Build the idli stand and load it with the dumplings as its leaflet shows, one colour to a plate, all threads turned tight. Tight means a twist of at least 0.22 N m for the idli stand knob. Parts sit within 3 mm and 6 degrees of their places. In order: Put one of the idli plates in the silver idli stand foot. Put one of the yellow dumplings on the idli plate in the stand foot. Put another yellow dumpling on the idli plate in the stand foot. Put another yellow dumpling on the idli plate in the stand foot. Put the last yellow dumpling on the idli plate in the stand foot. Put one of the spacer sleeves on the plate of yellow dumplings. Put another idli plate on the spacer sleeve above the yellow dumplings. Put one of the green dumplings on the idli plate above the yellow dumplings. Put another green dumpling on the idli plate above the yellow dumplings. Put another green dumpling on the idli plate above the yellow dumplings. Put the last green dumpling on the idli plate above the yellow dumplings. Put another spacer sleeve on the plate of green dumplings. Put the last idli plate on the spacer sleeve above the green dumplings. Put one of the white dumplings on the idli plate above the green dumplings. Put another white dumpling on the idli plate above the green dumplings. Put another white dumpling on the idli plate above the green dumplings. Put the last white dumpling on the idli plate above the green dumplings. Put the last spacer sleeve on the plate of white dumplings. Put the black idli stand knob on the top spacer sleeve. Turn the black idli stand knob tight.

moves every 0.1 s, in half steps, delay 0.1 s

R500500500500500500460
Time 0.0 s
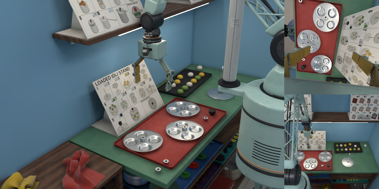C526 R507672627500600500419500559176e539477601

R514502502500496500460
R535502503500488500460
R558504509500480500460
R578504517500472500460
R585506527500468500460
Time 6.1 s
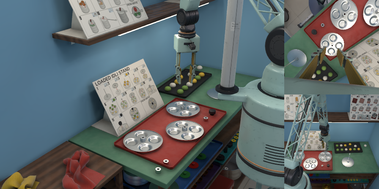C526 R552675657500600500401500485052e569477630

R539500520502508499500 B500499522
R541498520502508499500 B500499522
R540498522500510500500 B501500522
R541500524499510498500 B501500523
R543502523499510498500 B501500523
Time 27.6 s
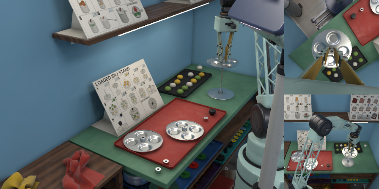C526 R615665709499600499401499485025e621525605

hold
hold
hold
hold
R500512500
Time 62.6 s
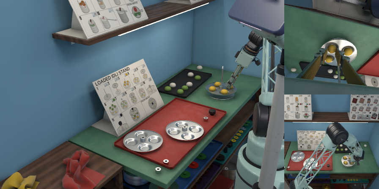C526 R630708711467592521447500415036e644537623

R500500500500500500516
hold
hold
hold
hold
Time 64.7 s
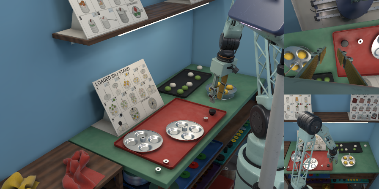C526 R595705656492599513420502440052e614518589

R442510406484516495500
R441510409485516496500
R443512414485516496500
R455514429486512498500
R468518449488508499500
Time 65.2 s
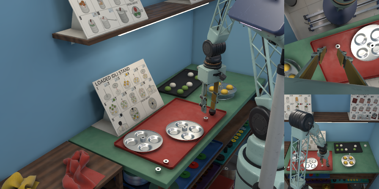C526 R580708632500600505412503453052e603517581

R484516472492504502500
R494510492
R500504500
hold
hold
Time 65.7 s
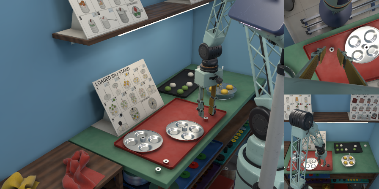C526 R577710627501600501411501455052e599518583

hold
R500514500
R500526500
R500534500
R500530500
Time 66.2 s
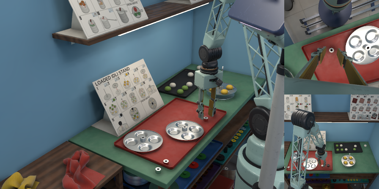C526 R577714627500600500411500455052e597519586

R500520500
R500510500
hold
hold
hold
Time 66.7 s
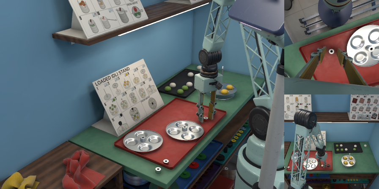C526 R577718627500600500411500455052e595522591

R500500500498502501460
R500502500498502501460
R500500500500500500460
R500500500500500500460
R500500500500500500472
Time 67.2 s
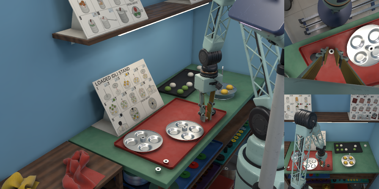C526 R577718627500600500410500456023e595522592

hold
hold
hold
R504478507
R509454518
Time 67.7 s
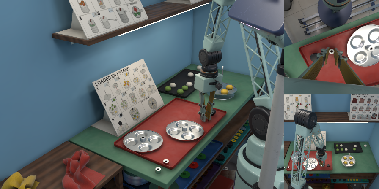C526 R577718627500600500410500456022e595522592

R522440543500502500500
R533444571500504500500
R541446587499506498500
R543448590501506497500
R544450592
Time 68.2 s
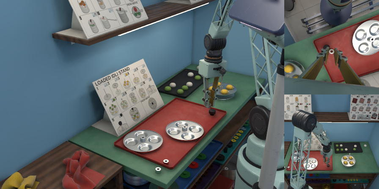C526 R584703642498600499409498458022e605518585

R544450592504504496500
R544448592503506496500
R544448592503506496500
R544450592503504496500
R543452590503504496500
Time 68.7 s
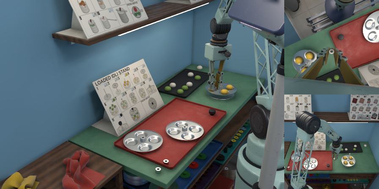C526 R596689666498600498407498462022e613518588

R544450592503506496500
R544450592503506496500
R542450593504504498500
R542452593504504498500
R543452590504506498500
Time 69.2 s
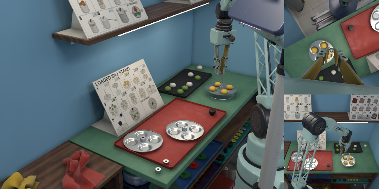C526 R607675690499600499406498466022e617521595

R541456587
R536474571503504496500
R524498553
R513508529
R504508512
